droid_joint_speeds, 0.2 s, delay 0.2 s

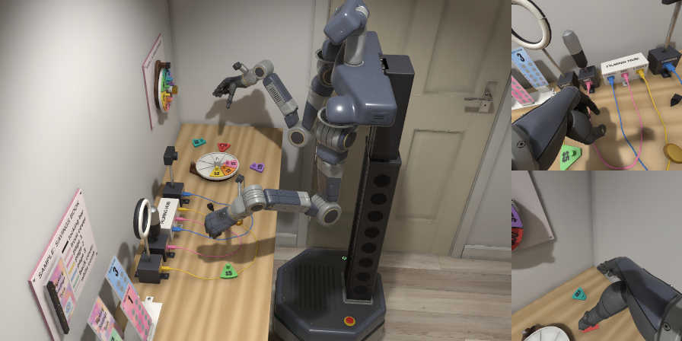R joints -2 22 25 117 -4 -87 42, 515 -323 1027, 49 32 -81, 55 -83 0, 96, tips 15 -12 123, 21 106 124, 4 106 125, -13 107 122, -28 104 102. L joints 50 9 -20 106 27 -81 -4, 458 316 894, 8 -31 -95, -96 -26 0, 11, tips 15 -28 124, 15 -66 125, 6 -44 74, -10 -40 66, -22 -39 59. Torso joints 621. Base. Camera 242 1578 2148, 5 -79 -62, -100 -7 1

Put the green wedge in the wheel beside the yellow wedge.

[0.00, 0.00, 0.00, 0.00, 0.00, 0.00, 0.00, 0.00, 0.000, 0.000, 0.000, 0.000, 0.000, 0.000, 0.000, 0.000, 0.000, 0.000, 0.000, 0.000, 0.000, 0.000, 0.000, 0.45, 0.17, 0.46, -0.45, 0.59, -0.24, -0.37, 0.88, 0.000, 0.000, 0.000, 0.000, 0.000, 0.000, 0.000, 0.000, 0.000, 0.000, 0.000, 0.000, 0.000, 0.000, 0.000, 0.000, 0.000, 0.000, 0.00]
